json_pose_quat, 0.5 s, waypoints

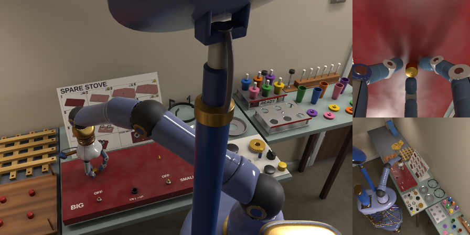R 353 526 75, 0 0 -100, 100 -6 0, 28, tips 0 -22 146, 19 11 147, -19 11 147. Base. Camera -416 198 948, 78 2 -63, 2 -100 -1
{"arm": {"position": [0.353, 0.526, 0.075], "rotation": [0.002, 0.728, 0.685, -0.001], "gripper": 0.028, "thumb": [0.000, -0.022, 0.146], "index": [0.019, 0.011, 0.147], "middle": [-0.019, 0.011, 0.147]}, "base": [0.000, 0.000, 0.000]}

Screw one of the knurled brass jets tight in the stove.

{"arm": {"position": [0.354, 0.526, 0.075], "rotation": [0.000, 0.213, 0.977, -0.003], "index": [0.020, 0.011, 0.147]}}
